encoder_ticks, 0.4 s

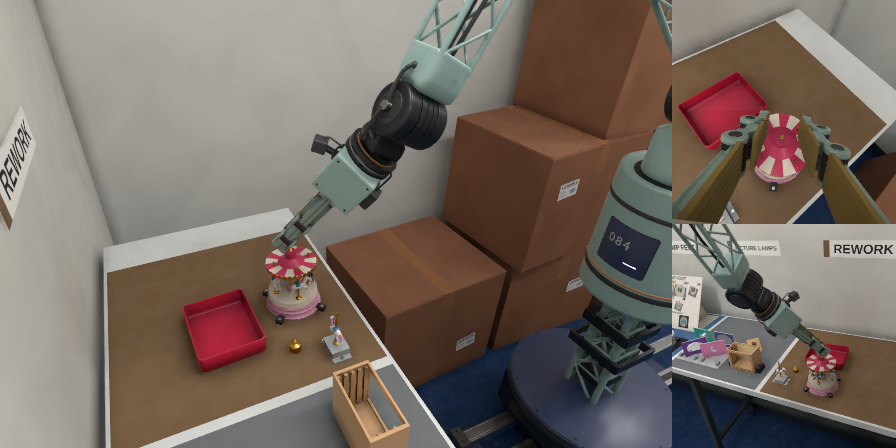R joints 3 43 109 -96 25 -48, 915 -195 180, 44 -44 -78, -71 -70 0, 42. Torso joints 160. Camera 1135 501 668, -35 -76 -54, -91 42 0
2087,2532,3289,953,2330,1498,42,160

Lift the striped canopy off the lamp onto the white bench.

2085,2539,3288,950,2336,1505,42,160
